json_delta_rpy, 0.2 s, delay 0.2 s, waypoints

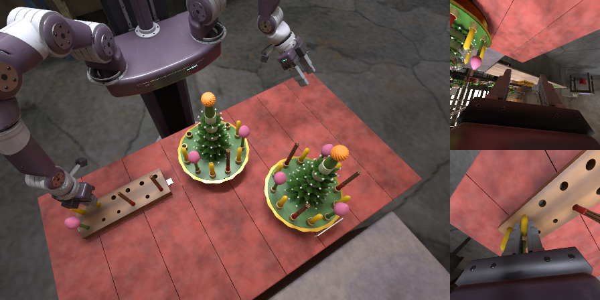R 347 -441 879, 1 -1 -100, 51 86 0, 15. L 389 392 1070, 62 39 -68, -52 86 1, 56. Base. Camera 766 -149 1662, -40 23 -89, 50 86 0

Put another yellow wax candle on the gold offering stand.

{"right": {"position": {"x": 0.0, "y": 0.5, "z": 30.0}, "rotation": {"roll": -0.1, "pitch": -0.3, "yaw": 0.0}, "grip": 0.00}, "left": {"position": {"x": -0.5, "y": -0.3, "z": -0.1}}, "base": {"forward": 0.5, "left": 0.1, "turn_left": 0.0}}
